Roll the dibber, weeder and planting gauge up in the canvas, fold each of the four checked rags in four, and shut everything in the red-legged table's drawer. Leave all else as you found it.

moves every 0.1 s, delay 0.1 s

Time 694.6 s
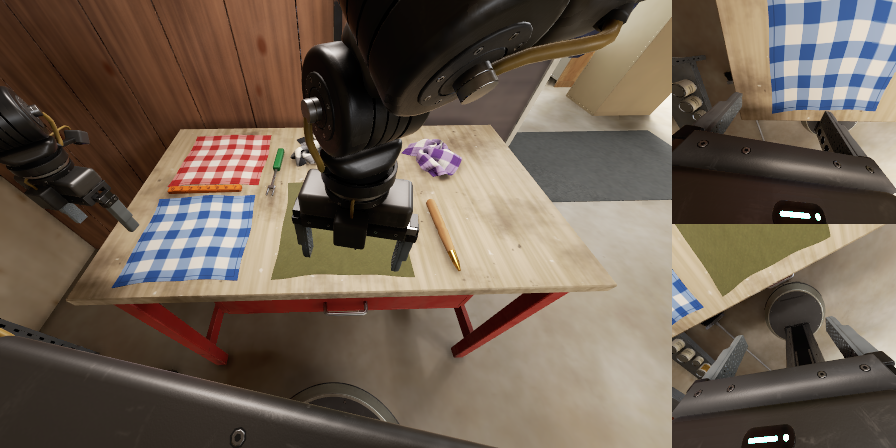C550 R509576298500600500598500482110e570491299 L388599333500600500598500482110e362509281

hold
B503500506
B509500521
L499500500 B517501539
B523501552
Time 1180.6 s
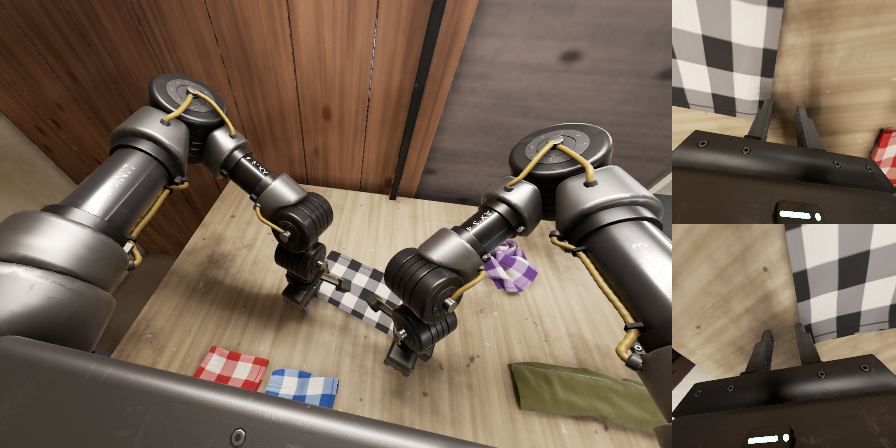C550 R537653285500600501550499586036e577554319 L487653314500600500450500414036e446548343

R496484497499500500504 L499484495500500500504
R496484498 L500484496e503482499
R498487498 L500487496
R498491499 L500491497
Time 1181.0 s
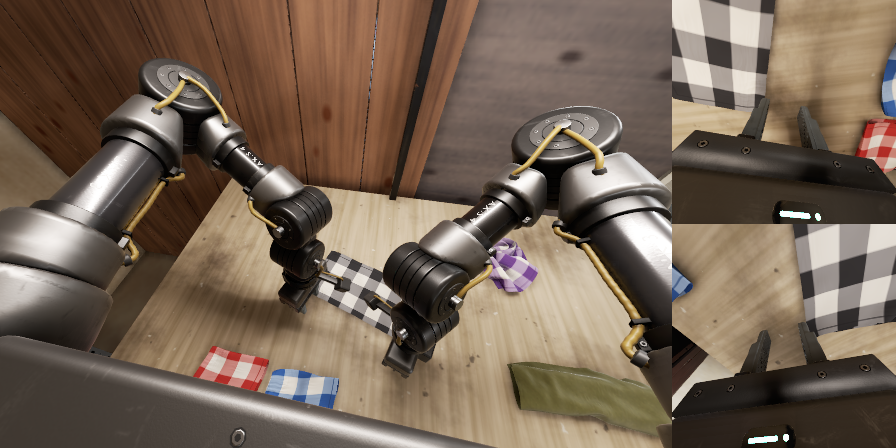C550 R536646284500600500550500586040e575548320 L487646312500600500449501414040e447542343

R499495499 L500495499
hold
R500499500 L500499500
hold
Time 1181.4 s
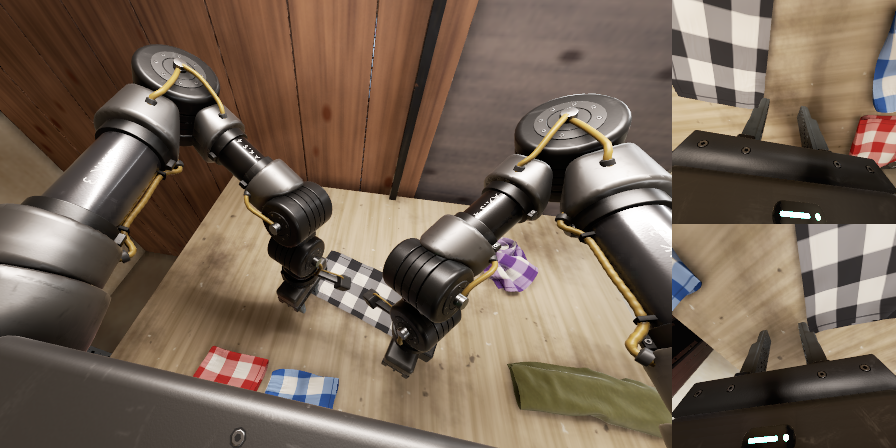C550 R535644284500600500550500586040e575546320 L487645312500600500449500414040e447541343

hold
B499500500
B491500500
B476500500
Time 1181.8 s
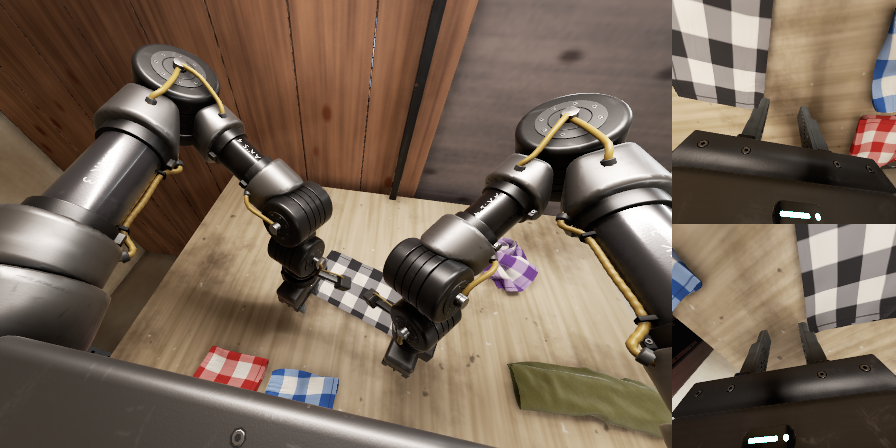C550 R535645283500600499550501586040e575546318 L487645311500600500449500414040e447541342

B461500501
B452500501
B450500501
B456500501
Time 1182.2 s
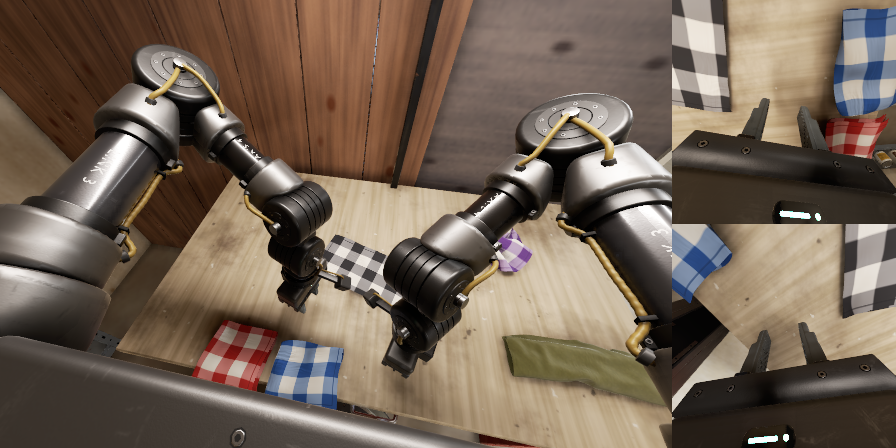C550 R535644284500600500550500586040e575546321 L487644312500600501449501414040e448541344

B467500500
B484500500
L501502504
hold
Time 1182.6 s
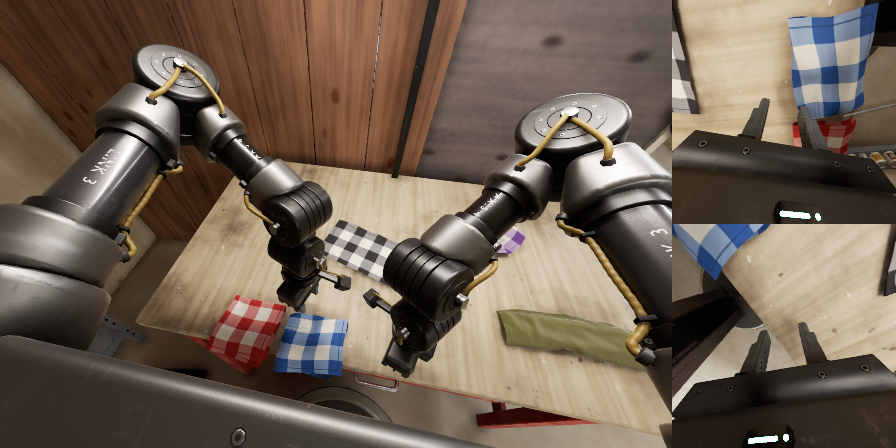C550 R535644284500600500550500586040e575546320 L487644312500600501449501414040e448541344

hold
hold
hold
hold
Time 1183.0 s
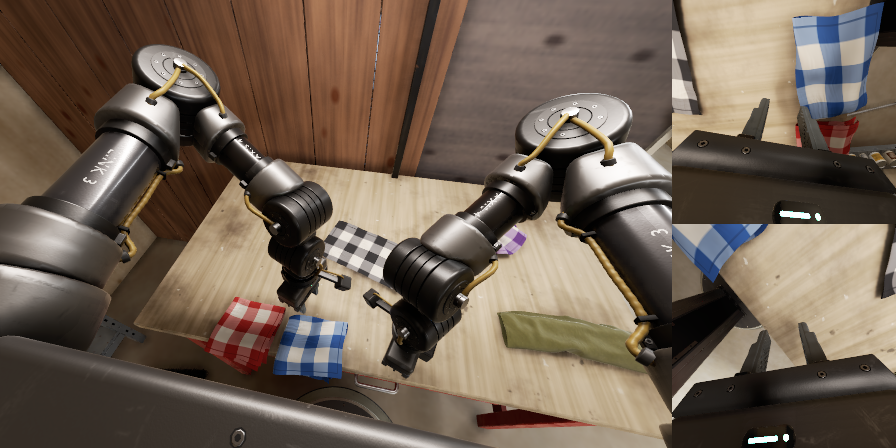C550 R535644284500600500550500586040e575546320 L487644312500600500449500414040e447541343

hold
R501500505500498500500 L501500502500498500500
R502499509500496500503 L502499502500496500503
R504498516500493501500 L505498502500492499500
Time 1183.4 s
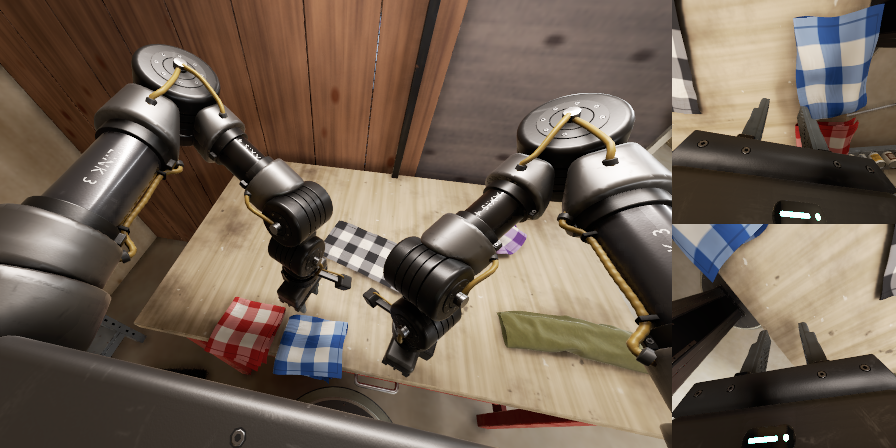C550 R536644285500600500548500588040e577546319 L488644312500600500452500412042e448541343

R505497524500489502506 L507497504500489498504
R507497531500486502500 L508497506500486498500
R508497535500484502503 L509496507500484498503
R508496536500483502500 L510496507500484498500
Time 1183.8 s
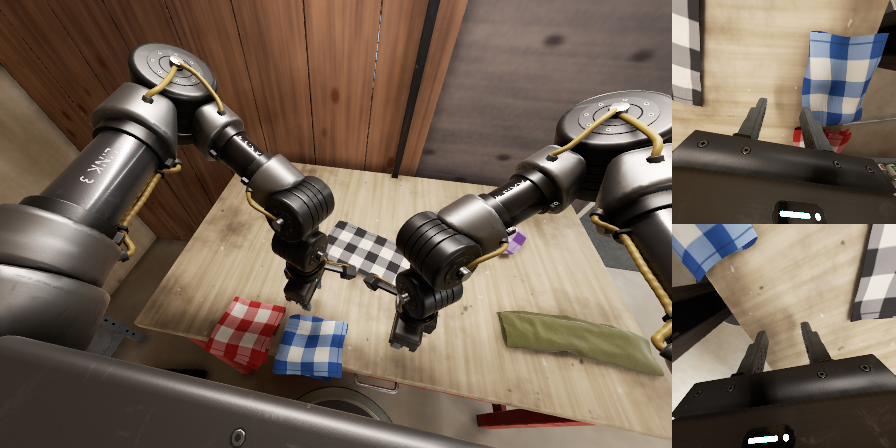C550 R538643297498600499531502595049e589544317 L490643314503600501469501405049e447540343

R508496538500483502503 L510496507500483498503
R508496538500483502500e519492494 L510496507500483498500
R508496538501483502503e514491495 L510496508500483498503
R508496539501482502500 L510496508499483498500
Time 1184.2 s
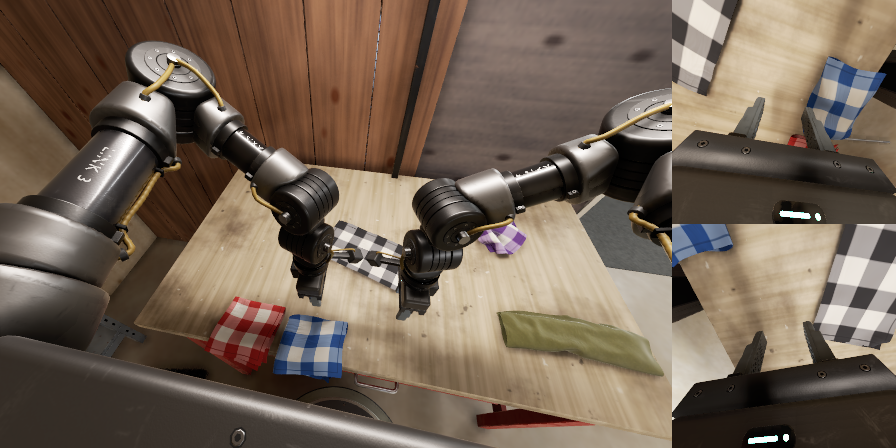C550 R541642313495600498507502600055e597541315 L495642318505600502493502400055e447540343

R508496538501482502504 L509496507499483498503
R508496537501483502500 L509497507500483498500
R507497536501483502504 L511497508500483498504e504497499
R504499534501483502500 L513498509500483498500
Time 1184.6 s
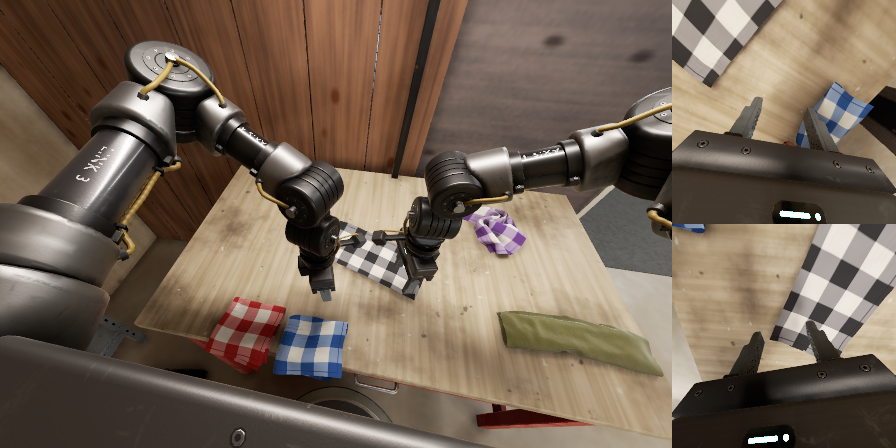C550 R545640328493600497482501598063e600540314 L499640321507600502518501402062e447539343

R501500532500482502504 L515499511500483498505
R498501529500483502500e487496504 L516501513500483498500
R496502529500483502505 L517503514501482499505
R495503528499483501500 L518503515501483499500
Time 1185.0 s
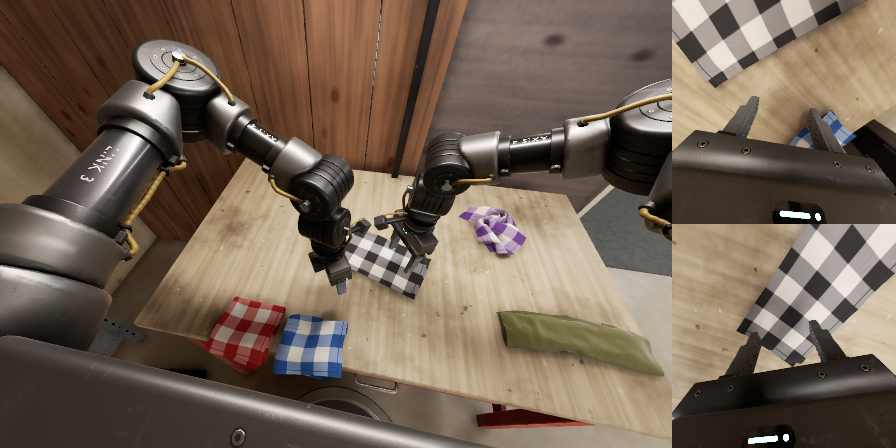C550 R544641341491599495459501591072e595539315 L505641326509600505542501409072e451540342

R495504527499482501504 L520503515501483498504
R495504526499483501500 L520503515502483498500
R495504526499483502505 L519504514502483498505
R494504525500483502500 L519504514501483498500
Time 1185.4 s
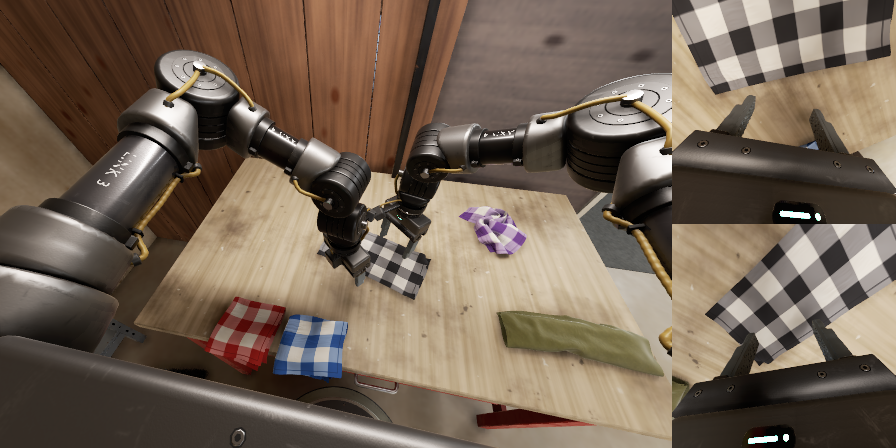C550 R542642352491599490437502578081e584541318 L514642332509599509563501422081e457543342

R494505524500483502503 L518505514501483498500e516505497
R493509520500483501500e472517504 L517509512501483498500
R492512515500483501500e474522503 L516513509501484499500
R492515509500485501500e478522502 L513515506501485499500
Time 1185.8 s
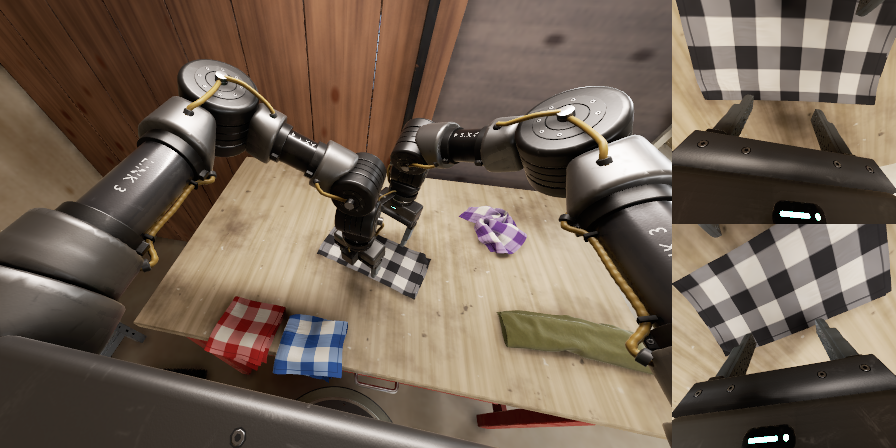C550 R539646361491599487420501560084e573547320 L521646337509599512580500440081e463546341

R492517504500487501500e481519501 L510516504501487499503
R494514501500491500500e486515499 L506513502500491500500e507517499
R496509500501494500500e493510501 L504509501500494500500e504515500
Le500508500
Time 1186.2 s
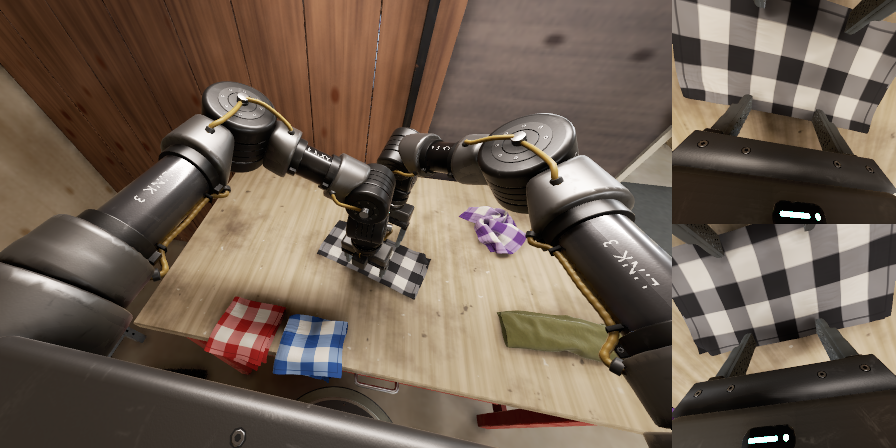C550 R537651362492599486412500548084e567553320 L524651338507599513588500452084e467553340

hold
hold
hold
hold
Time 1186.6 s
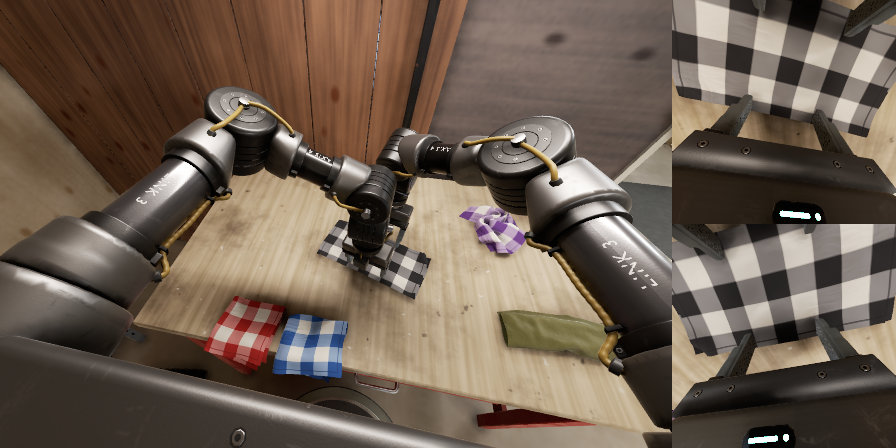C550 R537651362492599486412500548084e567553320 L524651338508599514588500452084e467553340

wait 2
R500501500 L500501500
R500503500 L501502500
R500505499 L501504500
R500506499 L501506501
R500506499 L501507501
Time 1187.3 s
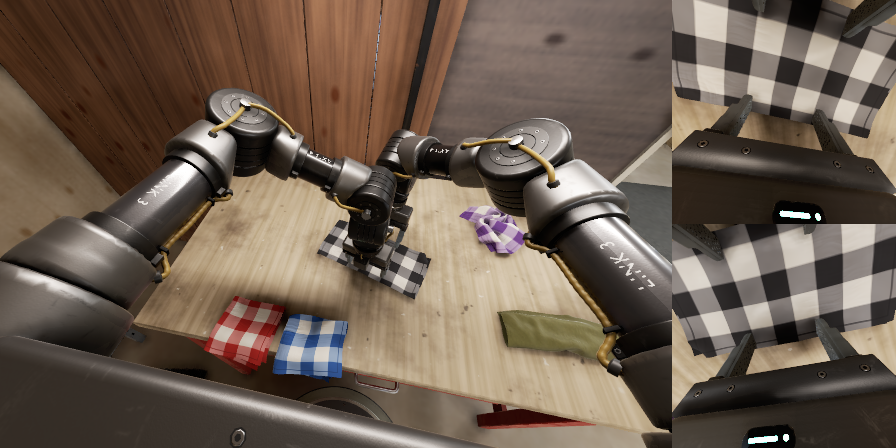C550 R537652362492599486412500548084e567555320 L524652338507599514588500452084e467554340

R500506499 L501507501
R500506499 L501506500
R500505500 L500505500
R499503500 L500503500
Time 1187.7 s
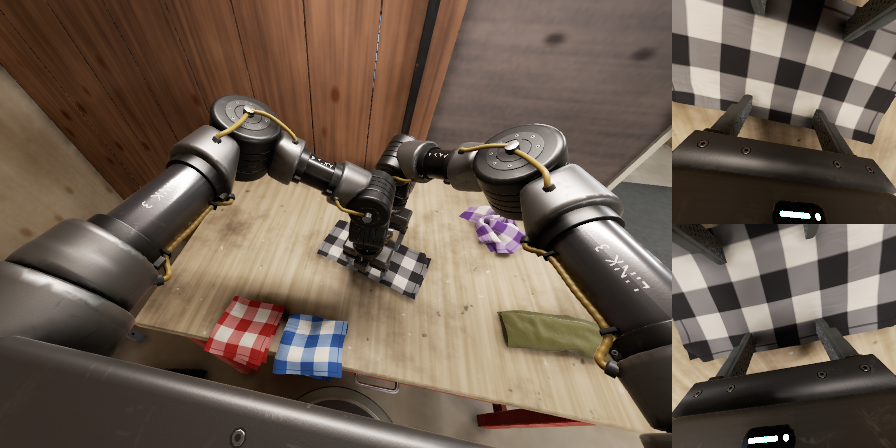C550 R537654361492599486412500548084e567556320 L525655339507599514588500452084e468556340

R499504500e497508500 L500503500
hold
R500504500
hold
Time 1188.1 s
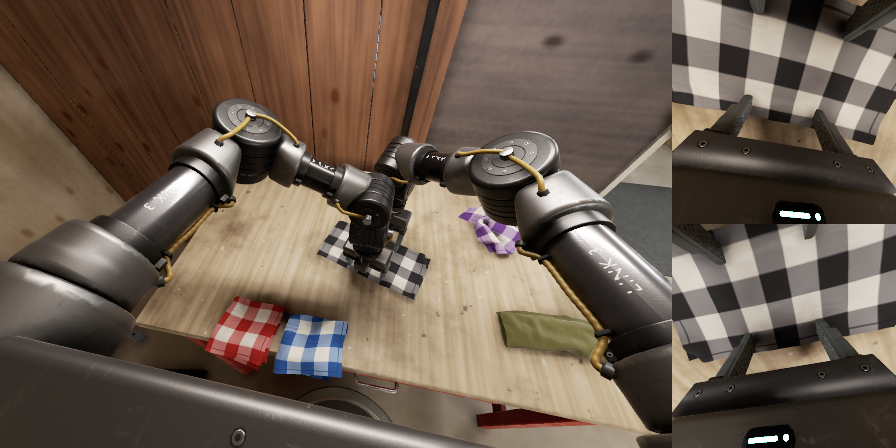C550 R537656362493599487412500548084e566559320 L525656339507599514588500452084e468557340

R500504500499500500495 L500503500500500500495
hold
hold
hold
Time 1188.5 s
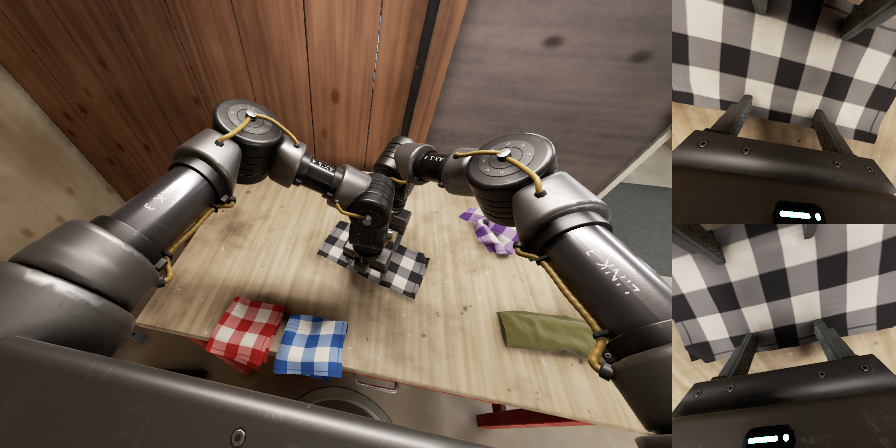C550 R537656362493599486412500548080e566559320 L525656339508599514588500452079e468557340

hold
hold
R500504500500500500496 L500503501500500500496
hold
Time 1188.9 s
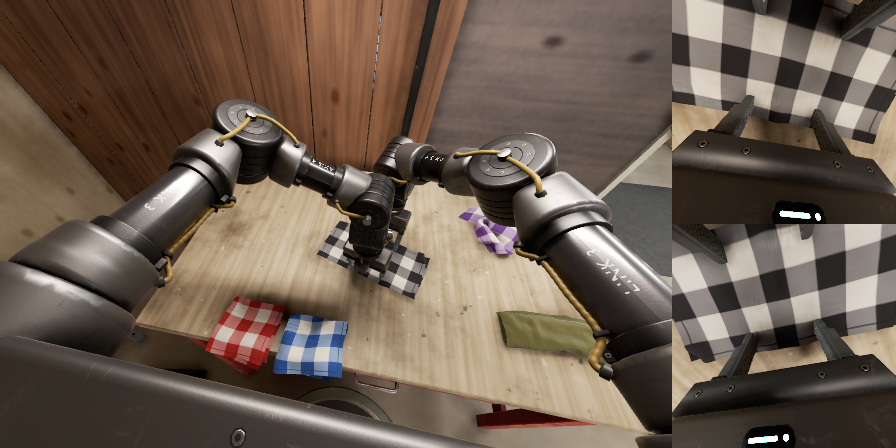C550 R537656362493599486412500548076e566559320 L525656339508599514588500452076e468557340

hold
hold
R500504499499500500495 L500503501499500500495
hold
L500503500500500500500
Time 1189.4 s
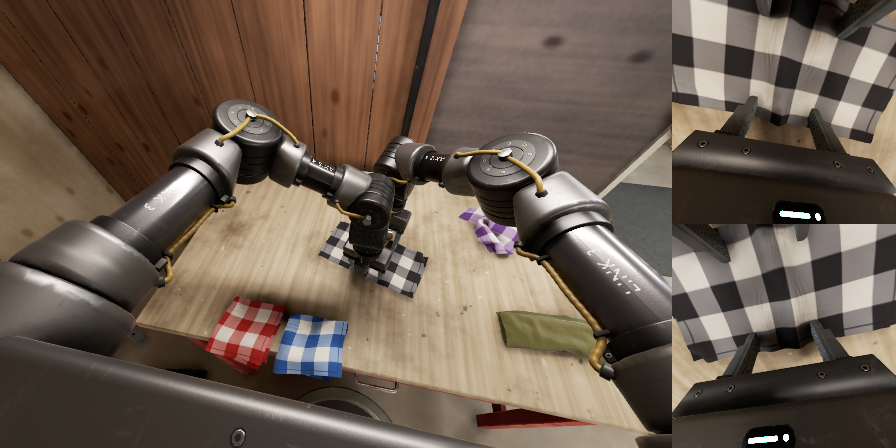C550 R537656362493599486412500548071e566559320 L525656339508599514588500452071e468557340

hold
R500504500500500500495 L500503500500500500496
hold
hold
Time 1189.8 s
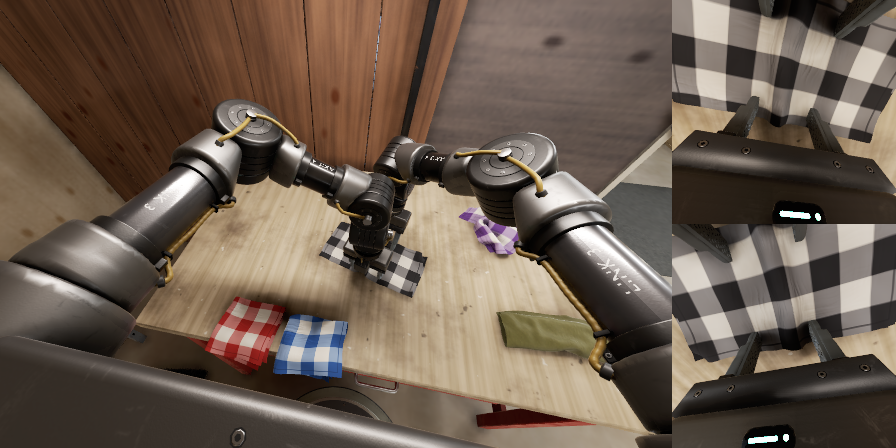C550 R537656362493599487412500548066e566559320 L525656339508599514588500453067e468557340

hold
R500504499499500500496 L499503501500500500495
hold
hold
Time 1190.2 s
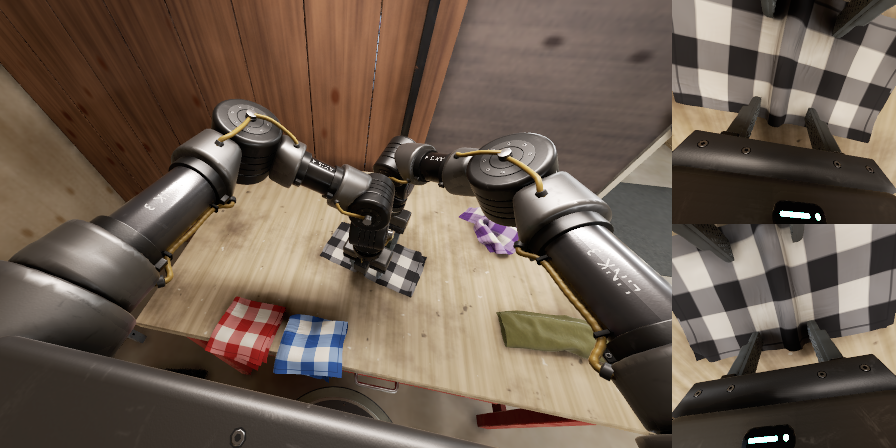C550 R537656362493599486412500548063e566559320 L525656339508599514588500453062e468557340

hold
R500504500500500500495 L500503501500500500496
hold
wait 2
R500504499499500500496 L500503500499500500495
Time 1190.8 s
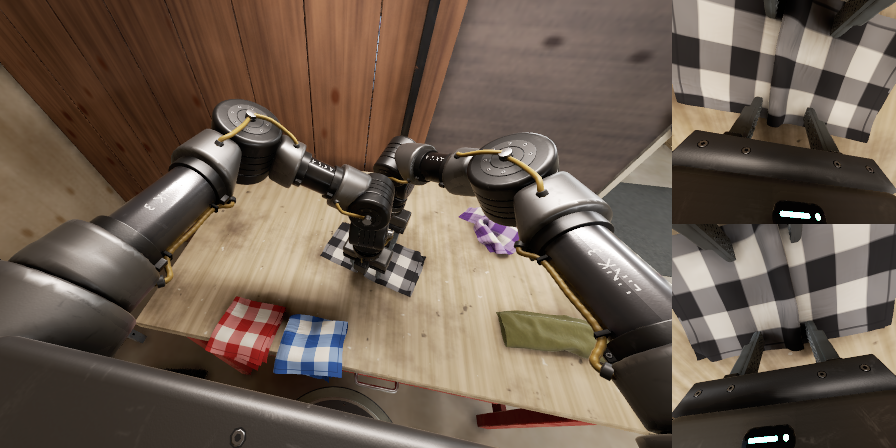C550 R537656362493599487412500548058e566559320 L525656339508599514588500453058e468557340

hold
hold
hold
R500504499499500500495 L500503500500500500496
